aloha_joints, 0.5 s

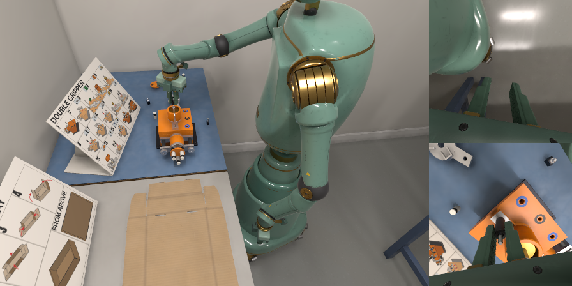R joints 62 12 -59 82 102 -131 29, 501 -63 945, 0 0 -100, -96 28 0, 15. L joints -13 19 -35 52 18 -31 36, 74 282 483, 0 0 -100, 2 100 0, 30. Torso joints 375. Base. Camera 269 842 1638, 4 -70 -71, -100 -9 3
[-0.224, 0.332, -0.603, 0.901, 0.314, -0.535, 0.634, 0.27, 1.087, 0.216, -1.033, 1.424, 1.773, -2.292, 0.514, 0.13, 0.375, 0.000, 0.000, 0.000]

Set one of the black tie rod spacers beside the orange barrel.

[-0.223, 0.332, -0.603, 0.901, 0.316, -0.536, 0.634, 0.27, 1.068, 0.212, -1.030, 1.411, 1.735, -2.267, 0.484, 0.00, 0.375, 0.000, 0.000, 0.000]
